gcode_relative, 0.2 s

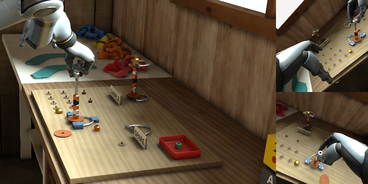R 519 47 196, -5 34 -94, 99 -7 -8, 6, tips 17 30 123, 25 60 125, 6 45 64, -14 43 56. L 441 300 240, -1 0 -100, -99 16 1, 96, tips 17 13 122, 29 -106 123, 6 -107 125, -18 -107 121. Base. Camera 116 -1359 630, 39 87 -32, 92 -39 7

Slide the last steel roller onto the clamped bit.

T1 G91 G1 X0.8 Y-0.8 Z-1.5 A0.0 B0.0 C0.0 S0.0
